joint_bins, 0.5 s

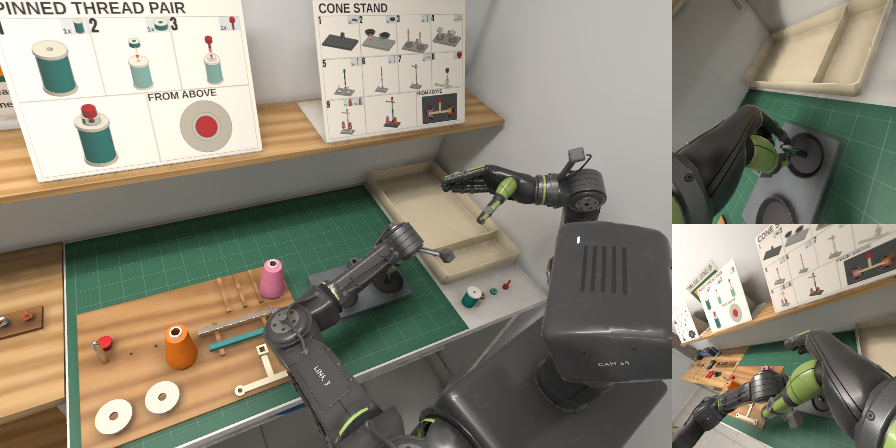R joints 33 52 22 138 90 -85 87, 357 -202 1183, 16 90 -42, 99 -17 0, 96, tips 15 -12 123, 21 106 124, 4 106 125, -13 107 122, -28 104 102. L joints 68 -1 -74 90 44 -75 37, 442 -176 895, 1 1 -100, -68 74 0, 2, tips 12 -34 125, 18 -56 126, 7 -45 69, -10 -42 61, -22 -41 56. Torso joints 380. Base. Camera 43 415 1681, 53 -48 -70, -56 -81 14

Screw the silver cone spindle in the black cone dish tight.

128 128 128 128 128 128 128 255 128 128 128 128 128 128 128 128 128 128 128 128 128 128 128 128 128 128 128 128 128 128 0 122 135 131 133 121 131 128 128 128 128 128 128 128 128 128 128 128 128 128
